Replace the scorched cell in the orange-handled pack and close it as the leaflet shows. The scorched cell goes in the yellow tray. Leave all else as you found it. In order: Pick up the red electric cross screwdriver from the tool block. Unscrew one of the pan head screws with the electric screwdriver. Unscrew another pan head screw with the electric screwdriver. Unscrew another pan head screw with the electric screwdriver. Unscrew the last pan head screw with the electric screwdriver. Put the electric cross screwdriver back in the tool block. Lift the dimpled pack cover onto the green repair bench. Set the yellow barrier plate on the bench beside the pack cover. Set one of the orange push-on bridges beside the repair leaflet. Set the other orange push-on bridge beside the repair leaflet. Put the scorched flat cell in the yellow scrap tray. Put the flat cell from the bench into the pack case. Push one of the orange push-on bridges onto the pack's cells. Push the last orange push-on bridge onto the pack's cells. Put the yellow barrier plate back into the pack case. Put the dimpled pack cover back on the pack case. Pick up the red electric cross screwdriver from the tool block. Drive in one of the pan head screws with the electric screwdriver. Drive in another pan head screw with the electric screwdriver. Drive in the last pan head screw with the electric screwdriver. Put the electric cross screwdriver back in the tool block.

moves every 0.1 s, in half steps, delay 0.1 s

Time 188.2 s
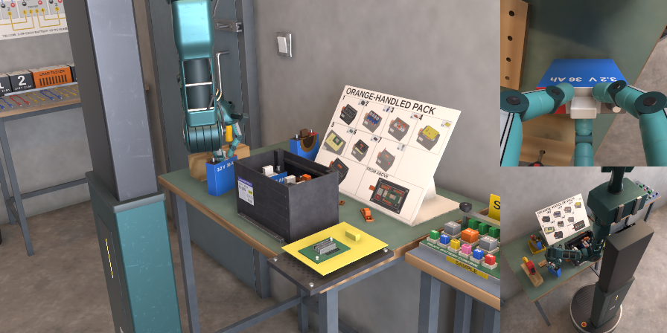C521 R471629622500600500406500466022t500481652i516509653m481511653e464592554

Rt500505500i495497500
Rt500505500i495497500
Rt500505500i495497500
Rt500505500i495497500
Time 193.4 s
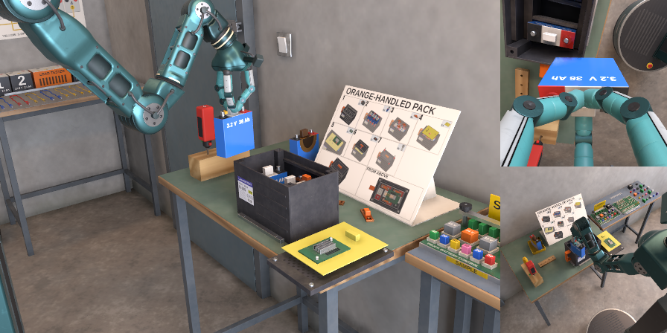C521 R483583576500600499403500475005t500494650i505503651m482511652e433574543

hold
hold
hold
hold
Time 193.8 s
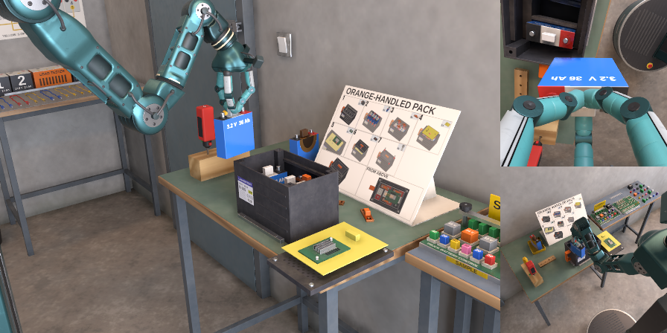C521 R484583577499600499403499475005t500494650i505503651m482511652e433574543

R518492491500506500500
R545496486500512500500
R572498483501516498500
R583502480503518499500
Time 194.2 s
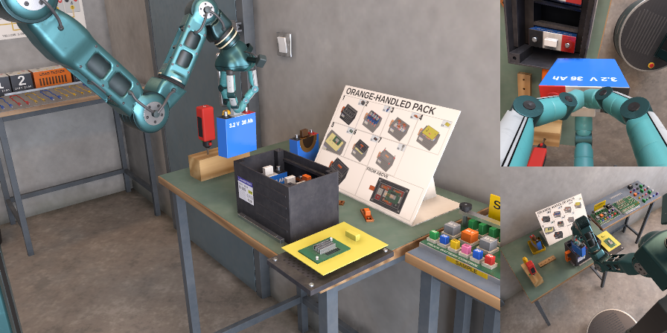C521 R489583575499600499402499480005t500494650i505503651m482511652e437572542

R586502479503520499500
R577504478501518498500
R555512483501512498500
R531518490501506498500
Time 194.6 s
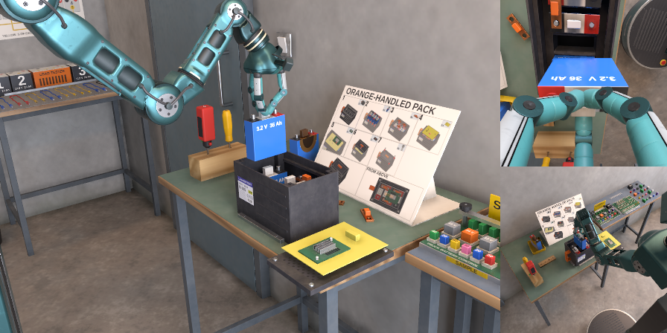C521 R506585571500600500400500493005t500494650i505503651m482511652e445567541

R511512498
hold
hold
R498494499
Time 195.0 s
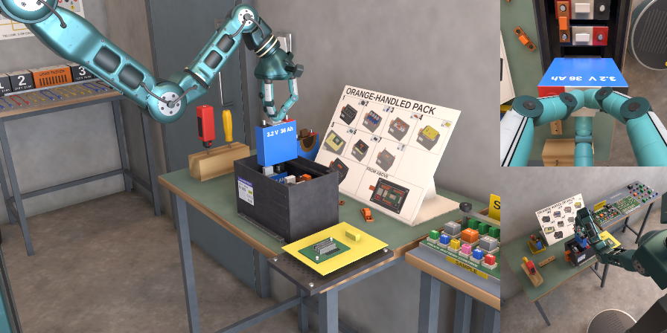C521 R509588570500600500400500495005t500494650i505503651m482511652e445567540

R498498499
R499520502
R499548502501500503500
R499570502501500504500
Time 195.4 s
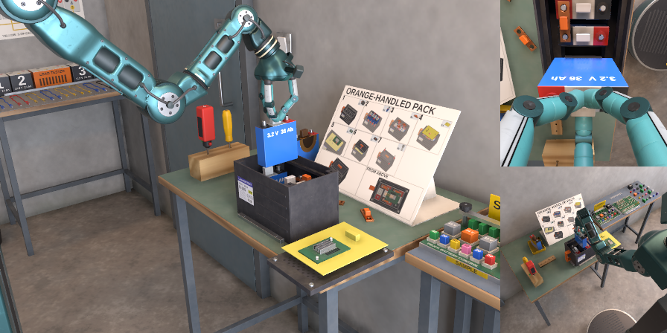C521 R509592570500600500400500495005t500494650i505503651m482511652e443569539

R499574502
R499570502
R498558499
R498546499
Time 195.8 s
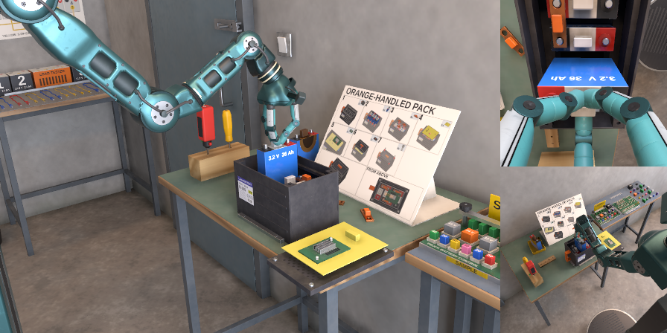C521 R510607571498600500400498495005t500494650i505503651m482511652e440573537

R498532499
R498516499
R498502499
hold
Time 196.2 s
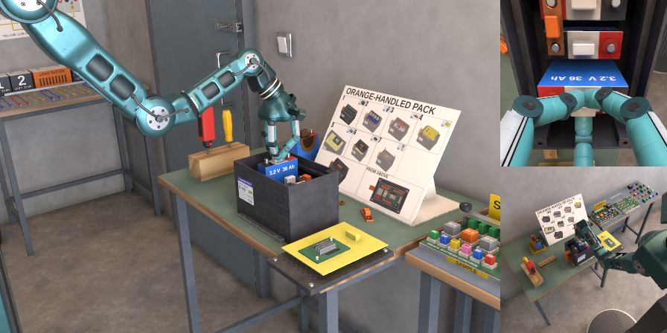C521 R509614571498600500400498495005t500494650i505503651m482511652e438574536

hold
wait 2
R498492499
hold
hold
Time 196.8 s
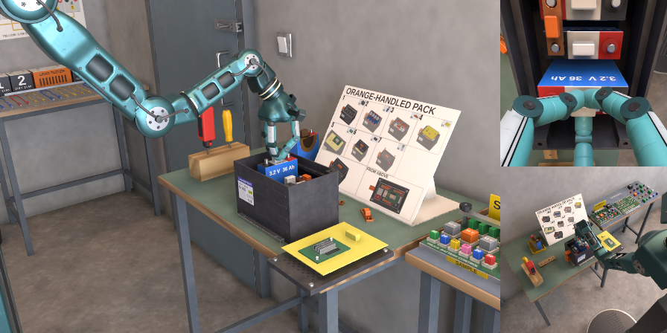C521 R509614571499600500400499495005t500494650i505503651m482511652e438574536

hold
R498516499
R498538499
R498550499
R500544500
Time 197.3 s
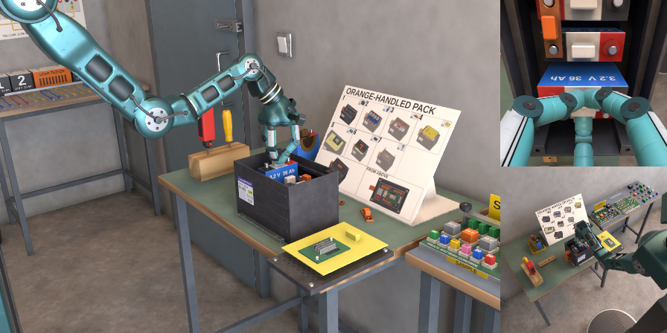C521 R509620571498600500400498495005t500494650i505503651m481511652e437575536

R498534499
R498522499
R498508499
hold
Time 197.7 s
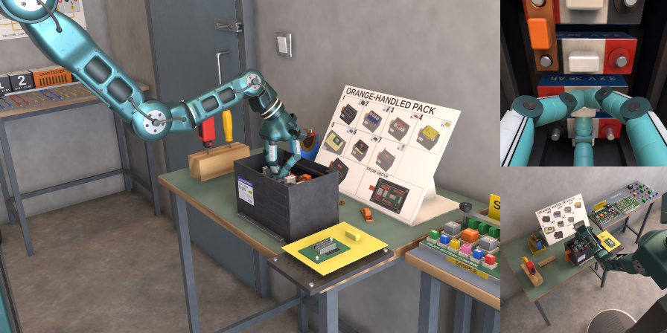C521 R510626571499600500400499494005t500494650i505503651m482511652e437575535

hold
R497488501
R497474501
R500458500
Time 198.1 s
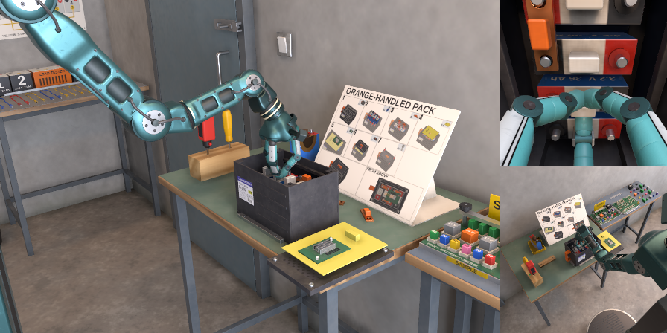C521 R509626570498600500400498495005t500494650i505503651m481511652e437576535

R500448500
R498434499
R498422499
R500414500
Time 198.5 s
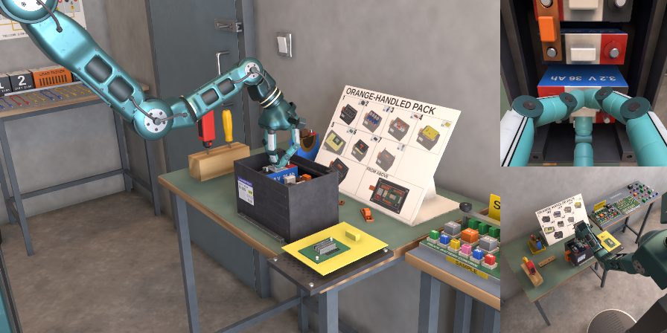C521 R509617571499600500400499495005t500494650i505503651m481511652e438575536

R500412500
R500414500
R500414500
R498426499
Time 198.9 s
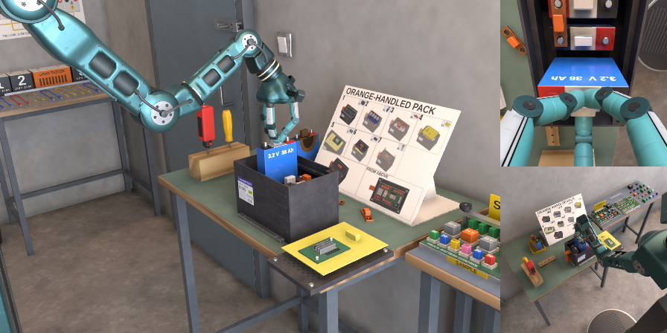C521 R509599571499600500400499495005t500494650i505503651m482511652e443570539

R498440499
R498464499
hold
hold
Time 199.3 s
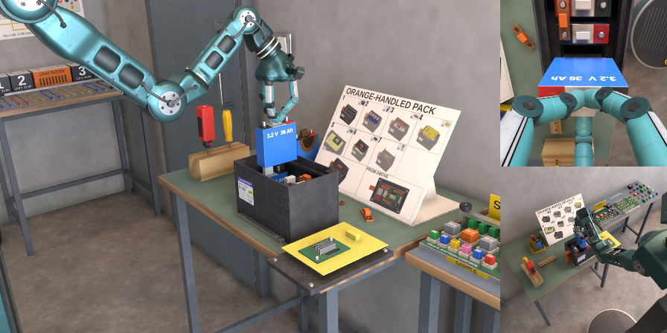C521 R509589571499600500400499495005t500494650i505503651m482511652e445567541

hold
hold
R499518496
R500544494503502499500
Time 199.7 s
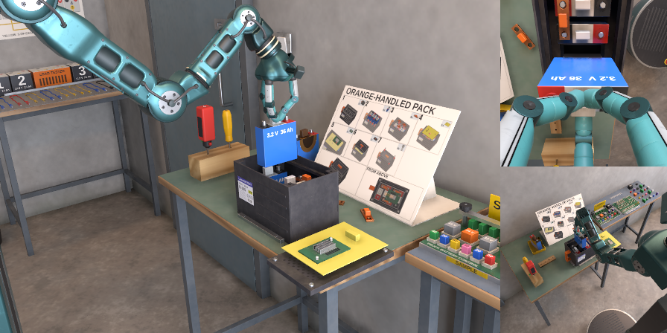C521 R509589571499600500400499495005t500494650i505503651m482511652e445567540

R499568496
R499574497
R498566499
R498554499
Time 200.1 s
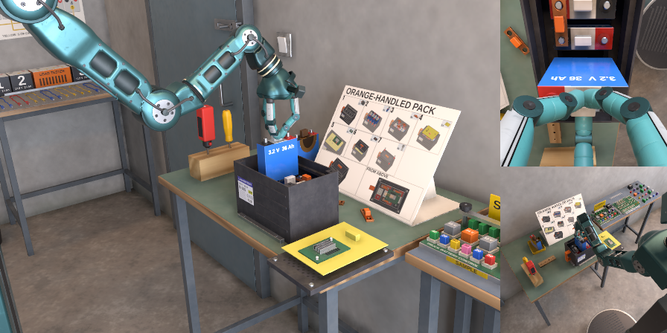C521 R510604570499600501400499495005t500494650i505503651m482511652e440573537

R500540500
R498532499
R498516499
hold
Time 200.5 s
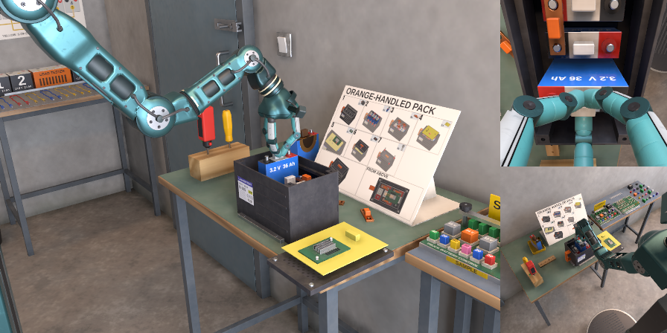C521 R510613570499600501400499495005t500494650i505503651m482511652e439574536

hold
hold
R498516499
R499538497
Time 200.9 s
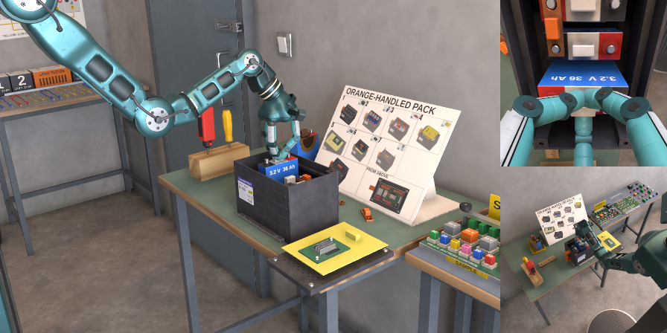C521 R510614570499600501400499495005t500494650i505503651m482511652e438574536

R497550497
R500544500
R498534499
R498520499
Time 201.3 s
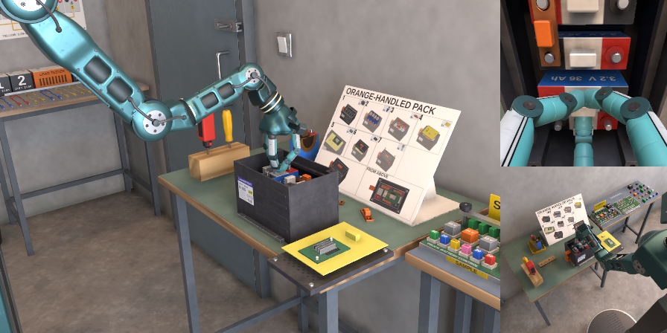C521 R510623570499600501400499495005t500494650i505503651m482511652e437576535

R498506499
hold
hold
R498504499t500493499i497498495m503498497
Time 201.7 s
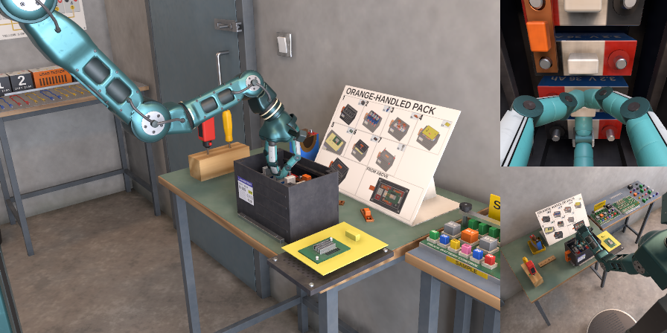C521 R510626570499600501400499495005t500494650i505503651m482511652e436576535

Rt500485501i508505500m490506499
Rt500484502m491505498
Rt500483503i509505499m490506499
R500500500i509505499m497502501
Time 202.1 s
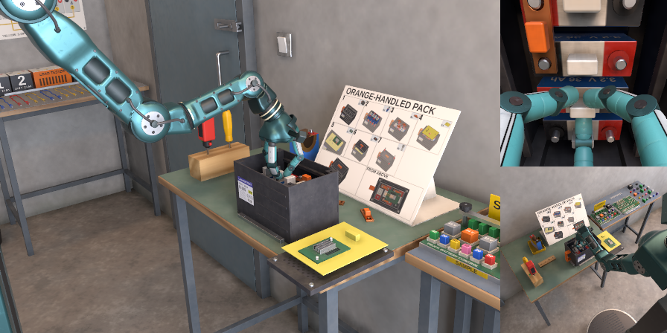C521 R509627570499600501400499495024t500480651i511506650m474515651e436576534

Ri512507502m502499502
Ri511506503m507496503
Ri507504503
Rm503498500
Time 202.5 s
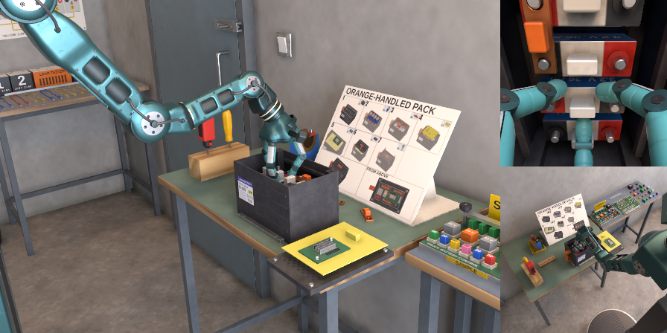C521 R509627570499600501400499495038t500472653i522513652m476514653e436576534

Rm500500499
hold
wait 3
R502500501
R502502501
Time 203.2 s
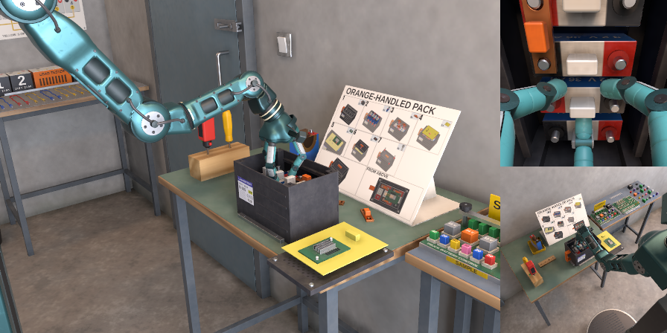C521 R509627570499600501400499495038t500472653i524514652m477513652e436576535

hold
hold
hold
R500476500m499501500
R497450501
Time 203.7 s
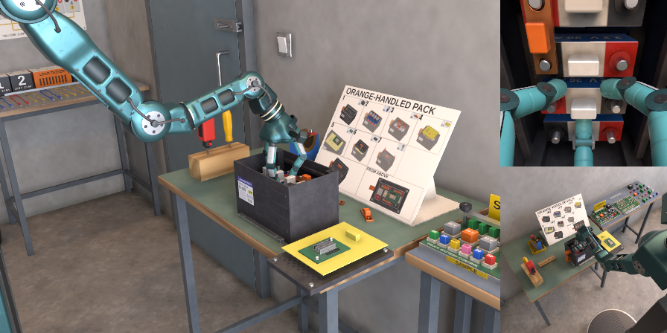C521 R510627570499600501400499495038t500472653i524514652m477513652e437576535

R492428506501496498500
R476426513500492500500
R450444527500484500500
R431468542499478502500
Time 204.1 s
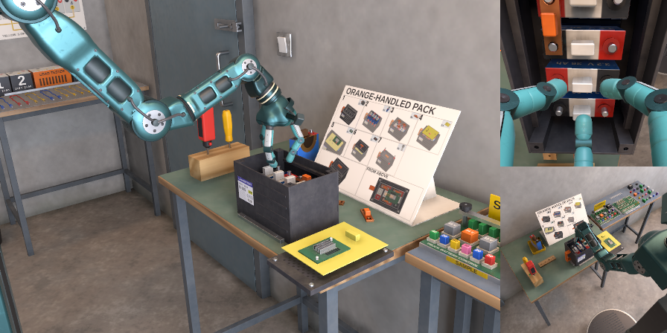C521 R508614571500600501400500493039t500472653i524514652m476514652e437575536

R429486541497478501500
R445492532499484502500
R471498517500490500500
hold
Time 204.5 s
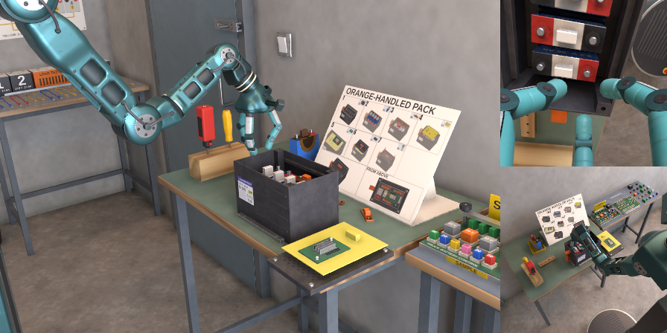C521 R495610579500600501402500479039t500472653i524514652m476514652e430578537

hold
hold
hold
B506500493
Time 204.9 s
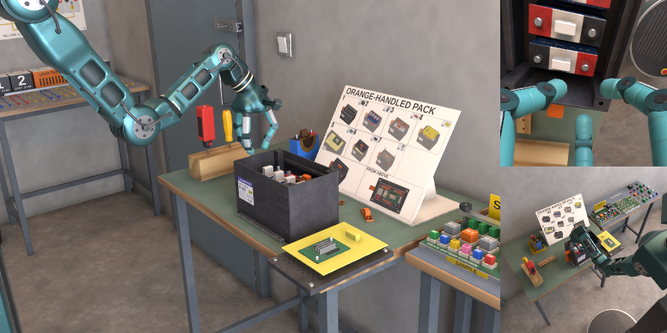C521 R494610580500600501403500477039t500472653i524514652m476514652e429579537

B517500481
R503500499 B530499467
B541498454
R513506500 B551497443
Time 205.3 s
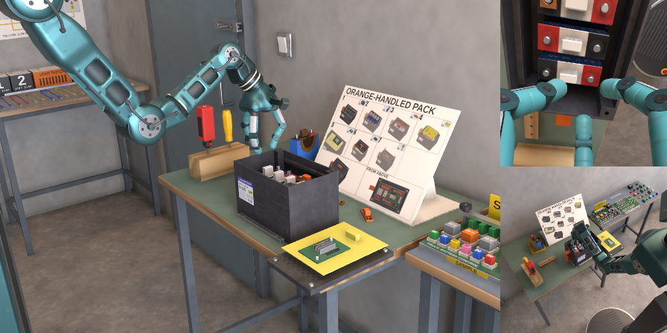C521 R505609575501600501401501484039t500472653i524514652m476514652e442579536

R511506499 B559497435
R505502498 B565496429
B568495424
B568495423
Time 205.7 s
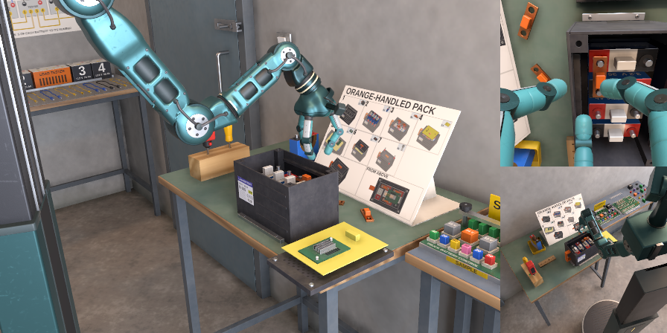C521 R541610557500600501400500503039t500472653i524514652m476514652e473579530

B566495427
B562496432
B556497439
B546497450
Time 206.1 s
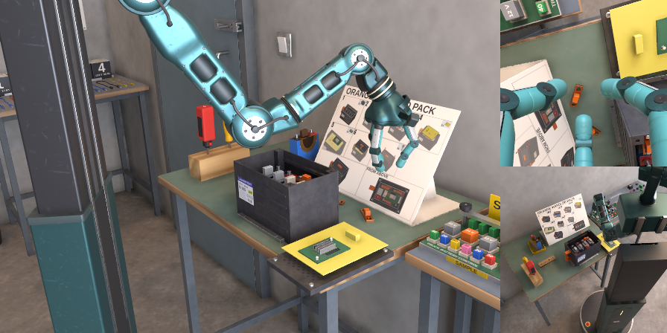C521 R575610529500600501403500523039t500472653i524514652m476514652e501579519

B536498459
R493496502 B524499474
B512499489
R494496506
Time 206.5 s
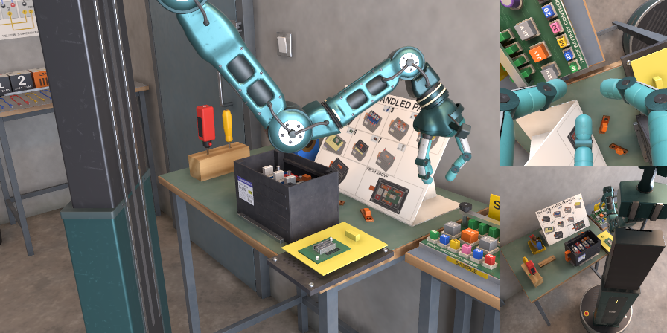C521 R590610513500600501406500533039t500472653i524514652m476514652e513579512

hold
hold
hold
hold
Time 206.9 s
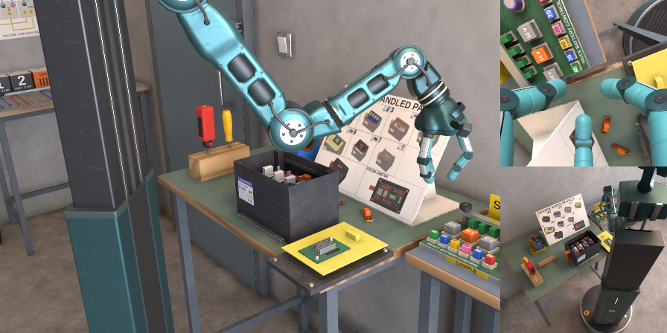C521 R589609514501600501406500533039t500472653i524514652m476514652e513579512

hold
hold
hold
R485510526499496502500
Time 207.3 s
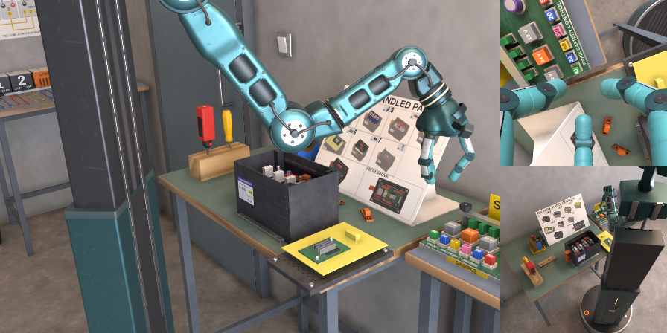C521 R590610513500600501406500534039t500472653i524514652m476514652e513579512

R472522552499494502500
R460532573499490502500
R455536582499488502500
R451538587501488503500
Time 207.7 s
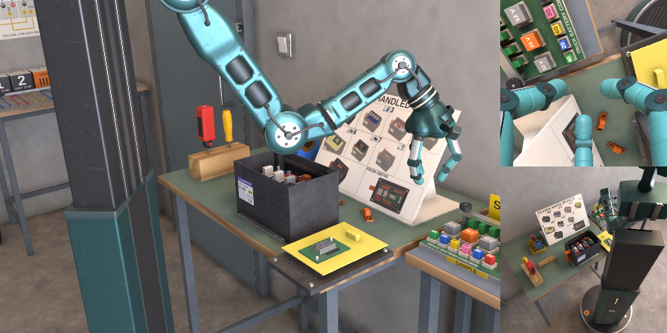C521 R585613522499600500405499530039t500472653i524514652m476514652e508581515

R450540589501488503500
R451542587501486503500
R453546585501484503500
R456548584501482503500
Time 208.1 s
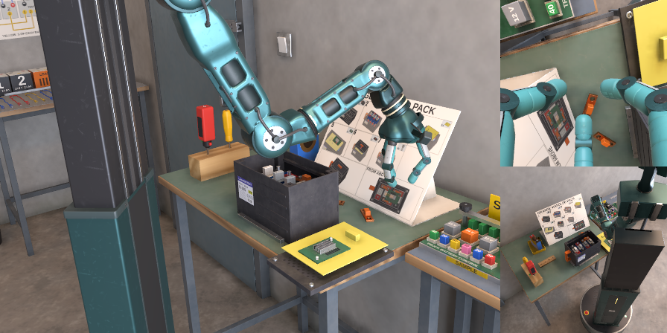C521 R575622540498600500402498521039t500472653i524514652m476514652e500584520

R456550584501480504500
R455554580501476504500
R458558572501476504500
R470558551501480503500
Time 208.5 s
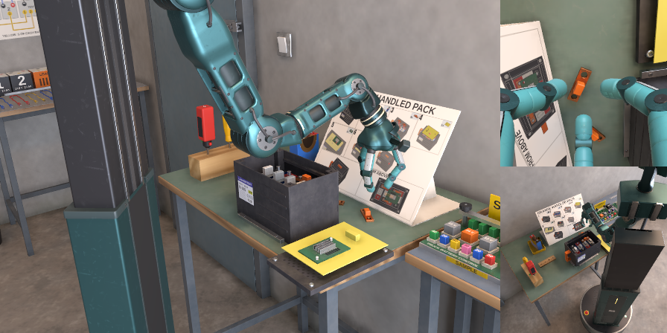C521 R564634559495600499400495504039t500472653i524514652m476514652e495585525

R484550528501488503500
R492530510
hold
R501500498502500501500
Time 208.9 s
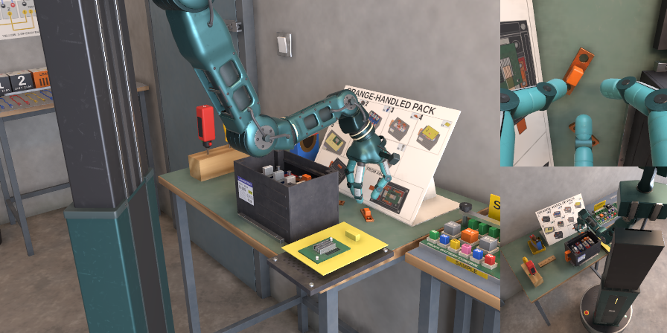C521 R561642565493600499400493496039t500472653i524514652m476514652e494585526

R501500498
hold
R500504500
R502526501
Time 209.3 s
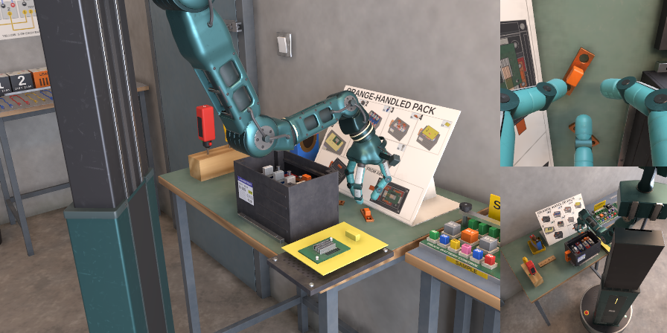C521 R561642565493600500400493496039t500472653i524514652m476514652e494586526

R503548499501500498500
R503552499
R501542498
R500522500
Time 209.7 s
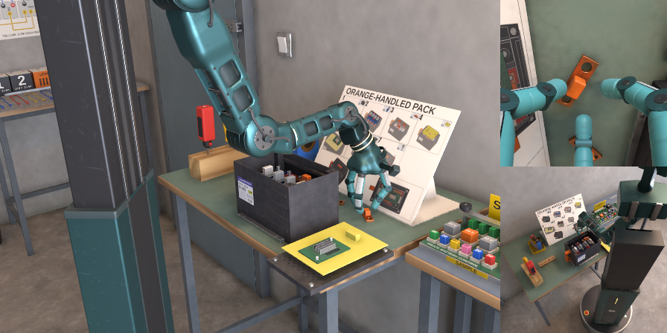C521 R561651565493600500400493496039t500472653i524514652m476514652e494585526

R500508500
hold
hold
Rt500502500i492495500m509495500
Ri491495502m509495502
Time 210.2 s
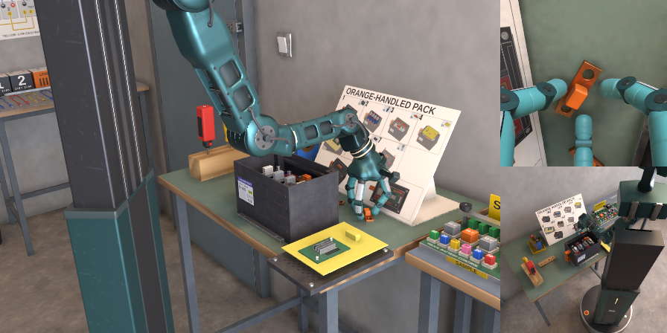C521 R561653565494600500400494496039t500472653i524514652m476514652e494585526

Rt500502500m509495501
Ri490494499m510494499
hold
hold
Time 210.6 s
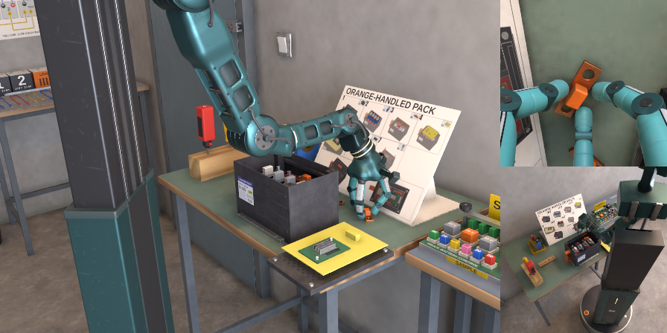C521 R561653565494600500400494496023t500474653i515509654m485508654e494585526

hold
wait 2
Rt500505500i496498500m504498500
hold
Rt500503500i496497500m504498500
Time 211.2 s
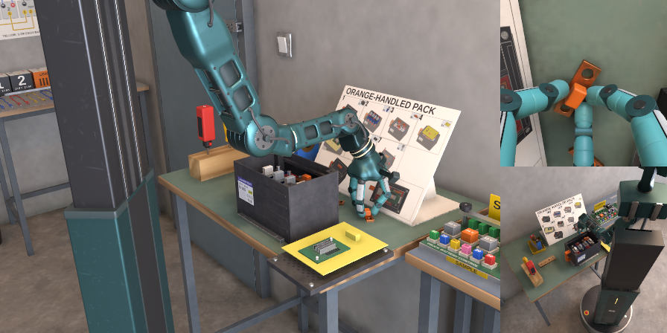C521 R561653565494600500400494496014t500475653i509505653m491505652e494585526

Rt500503499i497498498m503498498
Rt500508496i491495494m509495494
Rt500513494i485491490m515491490
R500490500t500515493i484491489m516491489
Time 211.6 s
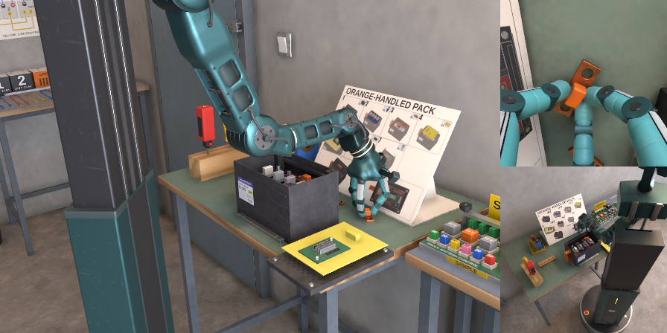C521 R561653565494600500400494496010t500476653i507504653m493504653e494585526

R500470500
R500442500i484491489
R497414501
R491396501500498500500
